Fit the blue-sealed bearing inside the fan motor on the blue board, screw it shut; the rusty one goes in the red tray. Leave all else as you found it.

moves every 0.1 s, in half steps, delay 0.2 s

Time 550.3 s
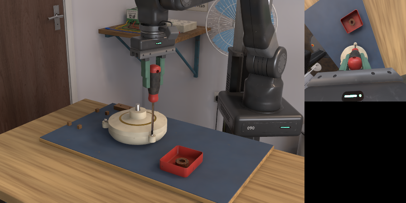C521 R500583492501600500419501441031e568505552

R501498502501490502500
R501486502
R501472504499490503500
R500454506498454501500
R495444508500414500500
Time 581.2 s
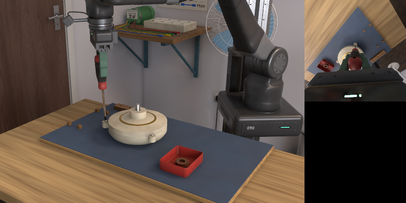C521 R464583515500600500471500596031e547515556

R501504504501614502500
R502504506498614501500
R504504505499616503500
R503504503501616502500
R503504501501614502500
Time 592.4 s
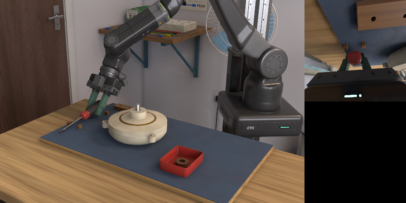C521 R450627547466579449583500444032e536514582

hold
hold
hold
hold
hold
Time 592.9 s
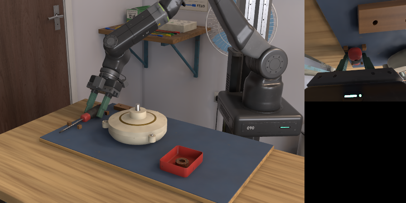C521 R450628547466579449583500445044e535514582

hold
R510468509
R515438518500500500503
R516422522502500499500
R514424521507500495515
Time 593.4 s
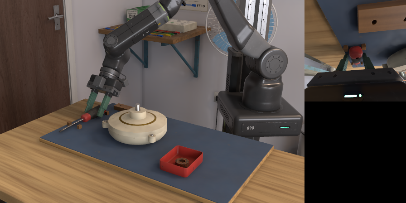C521 R450626547466579449583500445044e537513583

R512422515514500491500
R508420510521500486515
R506420506526500484500
R505420507527500482516
R505418507529500481500
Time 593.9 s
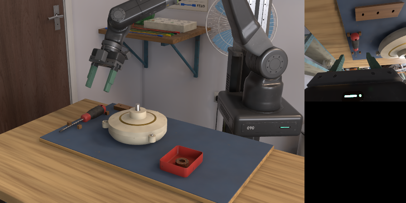C521 R453607552470584454584500445069e549504585

R505424509530502483500
R505452502517502489500
R502484499505500496500
R502500499
hold
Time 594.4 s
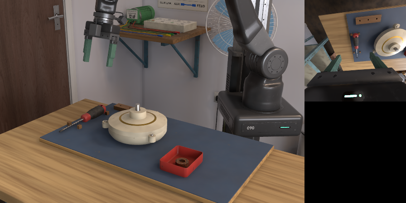C521 R455585554485596478583500444090e552502582

hold
hold
hold
hold
hold
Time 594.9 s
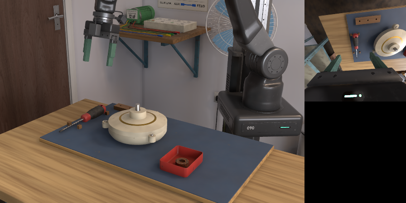C521 R455585554485596478583500445090e551503581

hold
hold
hold
hold
hold
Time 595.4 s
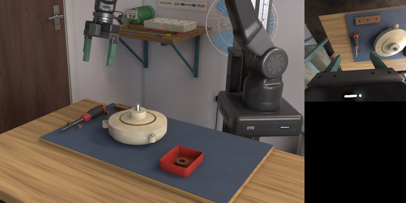C521 R455586554485596478583500445090e551503581

done
